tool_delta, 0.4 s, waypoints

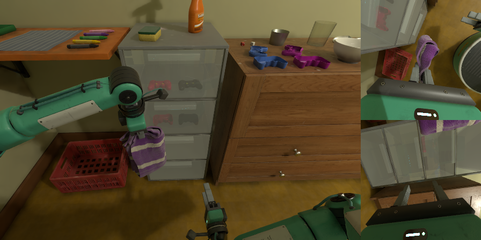R 100 646 328, -15 0 99, -2 -100 0, 61. L -133 404 408, -1 98 21, 29 21 -93, 10. Base. Head -3 40. Camera 1065, 0 65 76, 100 0 0

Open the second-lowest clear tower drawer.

R523497571500505500500 L501491493497496469496 B500500500 E500500
